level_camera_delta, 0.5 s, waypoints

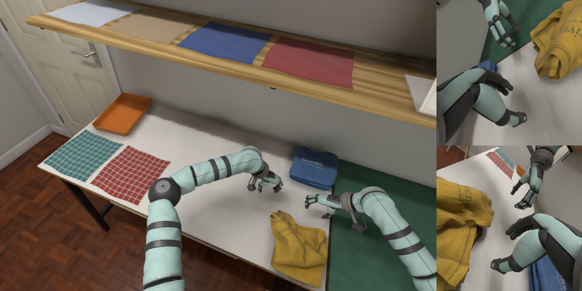R 390 733 366, -7 100 1, -78 -6 63, 51, tips 12 8 104, 18 71 105, 4 71 105. L 229 736 450, 0 100 0, -100 0 -7, 46, tips 12 -10 104, 18 -68 105, 3 -68 105. Base. Camera 1641, 4 74 67, 100 -5 0

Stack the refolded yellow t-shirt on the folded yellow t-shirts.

R466496514476555478501t500499500i500500500m500500500 L480499521501505500501t500500500i500500500m500499500 B500500500
